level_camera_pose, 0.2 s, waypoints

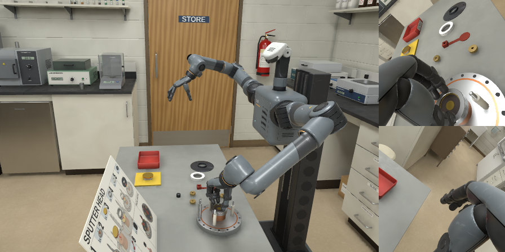R -47 391 1617, -1 100 1, -99 -1 -10, 96, tips 17 -13 122, 29 106 123, 6 107 125, -18 107 121. L 120 602 889, -2 100 0, 47 1 -88, 31, tips 17 -23 124, 26 -70 125, 6 -71 125, -13 -40 67. Base. Camera 681, 1 33 95, 100 -2 0
R488598654499600501401499490096t500500500i500500500m500500500r500500500 L530650472498600500547501412031t500500500i500500500m500500500r500500500 B500500500

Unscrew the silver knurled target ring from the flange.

L530650473498600500501500400031
